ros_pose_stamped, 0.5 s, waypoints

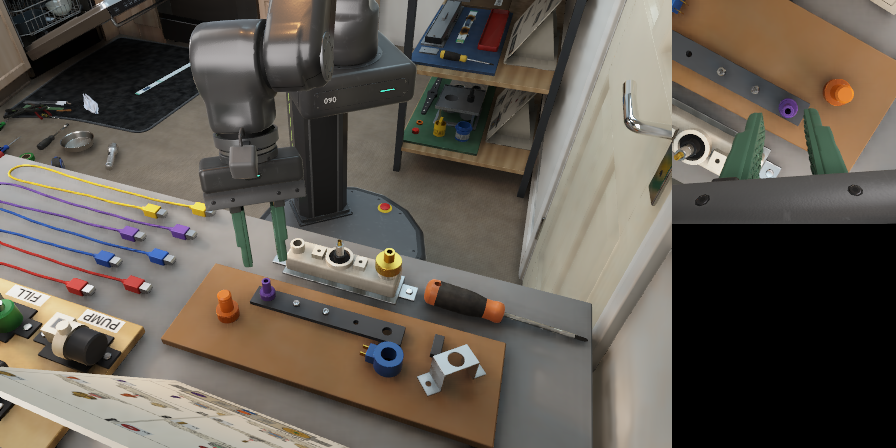R 624 -310 94, 29 -3 -96, -11 -99 0, 30. Camera 1055 -367 527, -70 24 -67, 33 94 0
pose: {position: {x: 0.6237, y: -0.3095, z: 0.0942}, orientation: {x: 0.988, y: -0.053, z: 0.145, w: 0.007}}
gripper: {position: 0.0303}

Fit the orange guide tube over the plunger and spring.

pose: {position: {x: 0.6358, y: -0.3660, z: 0.0836}, orientation: {x: 0.970, y: -0.086, z: 0.224, w: 0.020}}
